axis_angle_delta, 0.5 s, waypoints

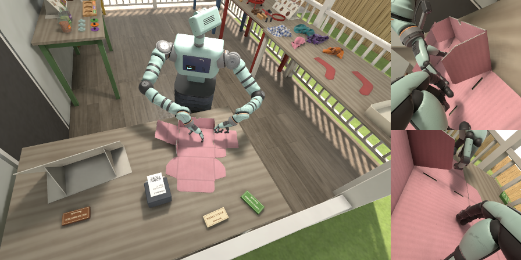R 525 67 814, 2 2 -100, 40 92 2, 81, tips 13 -10 103, 17 90 104, 3 90 106. L 490 224 842, 17 0 -99, -20 98 -3, 28, tips 13 -11 91, 13 -67 91, 5 -36 62. Base. Camera 1263 76 1839, -61 -2 -79, -12 99 7

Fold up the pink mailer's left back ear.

right position: 0.0 -0.1 -1.0; rotation: -0.82 0.58 0.00 2.3; thumb: 0.0 0.0 0.0; index: 0.0 0.0 0.0; middle: -0.1 0.3 0.1
left position: 9.7 2.9 -2.2; rotation: -0.40 0.39 0.83 17.7; gripper: 2.8; thumb: 0.0 0.0 0.0; index: 0.0 0.0 0.0; middle: 0.0 -0.1 0.1
base: 0.0 0.0 0.0
